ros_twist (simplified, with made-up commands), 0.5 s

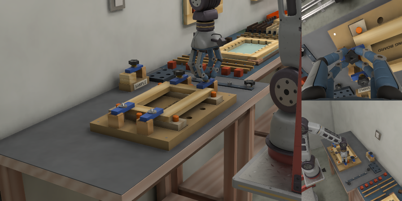R 661 -113 74, 0 0 -100, 35 94 0, 16, tips 18 -16 145, 18 15 146, -18 16 145, -18 -16 146. Base. Camera -60 1215 531, 55 -77 -34, -82 -57 -5

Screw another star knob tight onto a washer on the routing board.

twist: {linear: {x: 0.000, y: 0.000, z: 0.001}, angular: {x: 0.00, y: 0.00, z: -2.18}}
gripper: {position: 0.000}
thumb: {thumb_x: 0.000, thumb_y: 0.004, thumb_z: 0.000}
index: {index_x: 0.000, index_y: -0.004, index_z: 0.000}
middle: {middle_x: 0.000, middle_y: -0.002, middle_z: 0.000}
ring: {ring_x: 0.000, ring_y: 0.002, ring_z: 0.000}
cmd_vel: {linear: {x: 0.000, y: 0.000}, angular: {z: 0.000}}
